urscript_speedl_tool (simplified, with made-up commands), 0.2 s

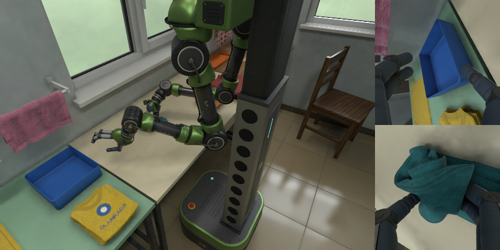R -244 803 1021, -29 88 -38, 53 48 70, 33, tips 0 -28 146, 12 22 146, -12 22 146. L -397 678 730, -89 44 8, 45 88 14, 70, tips 0 44 146, 12 -44 147, -12 -43 147. Base. Camera 979, -2 62 78, 100 3 0

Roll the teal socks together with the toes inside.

right: speedl(in_tool([-0.001, 0.013, -0.013, -0.37, 0.01, -0.01]), a=5)
right: rq_move(168)
right: set_thumb([0.000, -0.003, 0.001])
right: set_index([0.000, 0.028, -0.005])
right: set_middle([0.000, 0.028, -0.004])
left: speedl(in_tool([0.000, 0.000, 0.000, 0.00, 0.00, 0.00]), a=5)
left: rq_move(113)
left: set_thumb([0.000, 0.000, 0.000])
left: set_index([0.000, 0.000, 0.000])
left: set_middle([0.000, 0.000, 0.000])
set_base([0.000, 0.000, 0.00])
